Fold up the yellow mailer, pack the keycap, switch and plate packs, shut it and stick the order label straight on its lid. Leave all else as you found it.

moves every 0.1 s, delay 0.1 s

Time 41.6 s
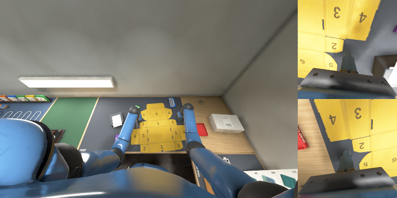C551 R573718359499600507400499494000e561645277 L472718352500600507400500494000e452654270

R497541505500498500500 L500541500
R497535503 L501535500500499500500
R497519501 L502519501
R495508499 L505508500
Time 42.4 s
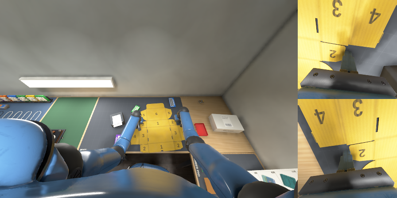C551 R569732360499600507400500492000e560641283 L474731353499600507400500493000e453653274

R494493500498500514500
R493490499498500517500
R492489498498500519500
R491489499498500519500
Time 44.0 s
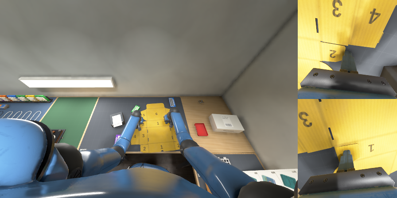C551 R542730358489599506401490492000e552644280 L474732353499600507400500493000e454653274

L510501501500500498500
L511497501500500492500
L510493501501500486500
L509489502501501482500
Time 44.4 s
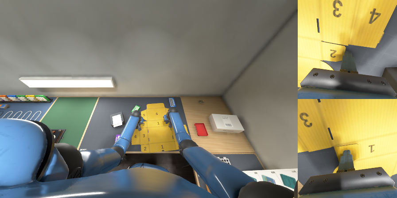C551 R543730358492599506401492492000e552644280 L476730352508599508401509492000e453653272

L509488502501501480500
L510488502502500481500
L512490502501500483500
L519493502501500488500
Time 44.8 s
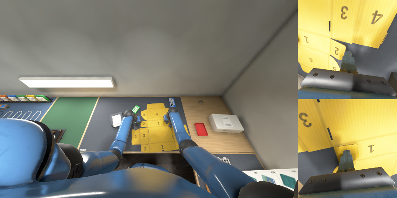C551 R543730358492599507401493492000e552644280 L478725353533594510406534493000e450654270

L528497503
L534500503499500500500
L537501503498500504500
L535503504499500508500
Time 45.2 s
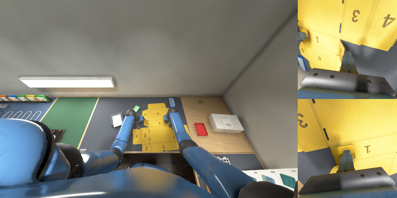C551 R542729358491599506401492492000e551644280 L490723354534594510406534493000e452654272

L531504504499500510500
L529517503499501510500
L524526503499501510500
L513518504500500510500
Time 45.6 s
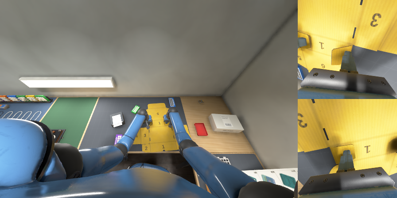C551 R542729358491599506401492492000e551644280 L501728354518598508402518493000e459651280

L505510502500500510500
L501504501500500506500
L500504501
hold
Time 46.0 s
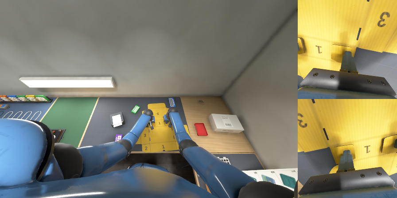C551 R542729359491599506401492492000e551644281 L503730355508599508401509493000e463649283

hold
R501490491 L499486492499500501500
R505473481500500499500 L497470481
R511472469 L494472468500500501500
R515484457501500499500 L491484455500500502500
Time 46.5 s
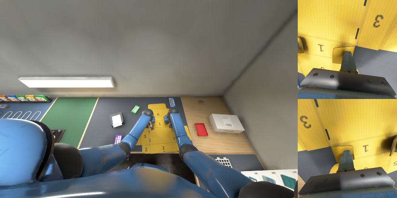C551 R543722351492600506401493492000e552649266 L502722348507599507401508493000e458653271

R521493453500500498500 L486493450500500502500
R527498456500500498500 L481498452500499502500
R531502461500500498500 L476502456
R535505464 L472505459499500502500
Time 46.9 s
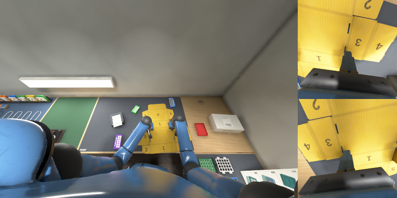C551 R553720333495600507400495492000e554655248 L495720329504600508400505492000e448656255

R536505466499500498500 L470505461
R536504465500500497500 L470504460499500502500
R536504465 L470504459500500502500
R534504466500500498500 L471504461500500502500
